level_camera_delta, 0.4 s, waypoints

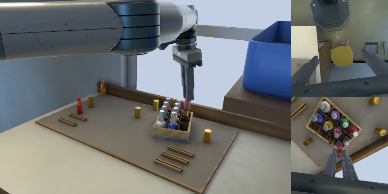R 158 301 796, 15 99 4, -27 0 96, 15. L -623 94 757, 0 100 0, -93 0 38, 128. Base. Camera 419, 1 36 93, 100 -3 0

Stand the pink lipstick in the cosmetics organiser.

R501525500499500500485 L500500500 B500500500
